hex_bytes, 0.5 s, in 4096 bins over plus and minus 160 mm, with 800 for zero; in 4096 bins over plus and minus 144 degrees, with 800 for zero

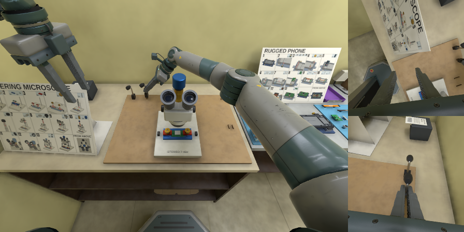R -159 484 637, -67 75 0, 0 0 100, 7. L -294 261 333, 0 100 0, 21 0 98, 53. Base. Head 0 48. Camera 561, 0 74 67, 100 0 0

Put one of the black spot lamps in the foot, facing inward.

5D7A033E6800800800FFF800800800800800800965800800800800800
